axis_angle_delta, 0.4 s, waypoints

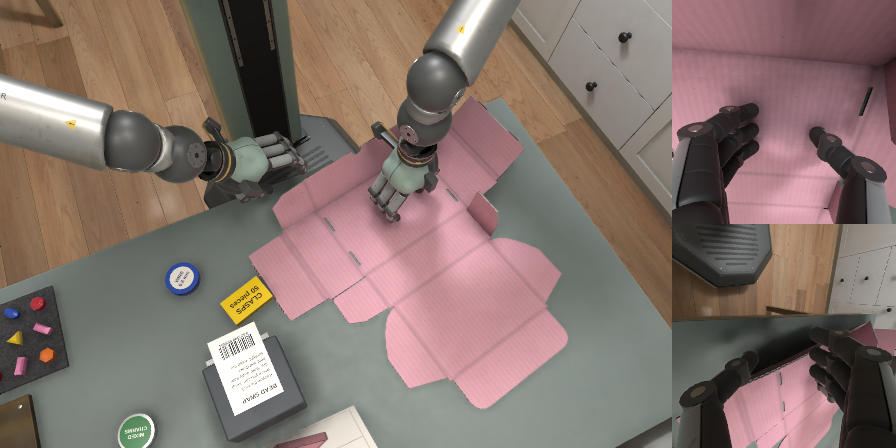R 349 -179 78, 1 59 -81, 2 81 59, 55, tips 0 -37 145, 23 36 147, 0 35 147, -23 35 146. L 490 -5 21, 0 0 -100, 1 100 0, 54, tips 0 37 145, 23 -35 147, 0 -35 147, -23 -35 147. Base. Camera 769 -356 835, -34 24 -91, 58 81 0

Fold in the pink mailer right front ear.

right position: 6.0 1.0 0.9; rotation: -0.14 0.98 0.13 0.1; gripper: 5.5; thumb: 0.0 0.1 0.0; middle: 0.0 0.0 0.0; ring: 0.0 0.0 0.0
left position: 0.1 0.1 -1.0; rotation: -0.63 0.78 0.01 0.3; gripper: 5.6; thumb: 0.0 -0.2 0.1; index: 0.0 -0.4 0.1; middle: 0.0 -0.3 0.1; ring: 0.0 -0.4 0.1
base: 0.0 0.0 0.0
